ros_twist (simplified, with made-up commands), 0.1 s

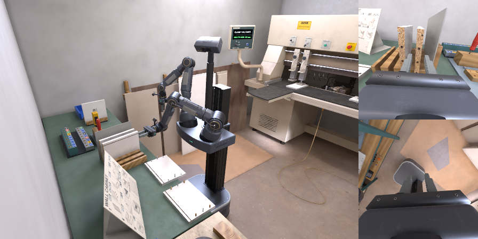R 151 -418 156, 0 0 -100, -71 -71 0, 34. L 512 -158 123, 99 12 0, 12 -99 0, 32. Base. Camera 1054 1221 946, -50 -75 -43, -83 55 -1

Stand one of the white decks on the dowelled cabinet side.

right_twist: {linear: {x: 0.000, y: 0.000, z: 0.000}, angular: {x: 0.00, y: 0.00, z: 0.00}}
right_gripper: {position: 0.034}
left_twist: {linear: {x: 0.007, y: -0.006, z: -0.014}, angular: {x: 0.00, y: 0.00, z: 0.00}}
left_gripper: {position: 0.032}
cmd_vel: {linear: {x: 0.000, y: 0.000}, angular: {z: 0.00}}
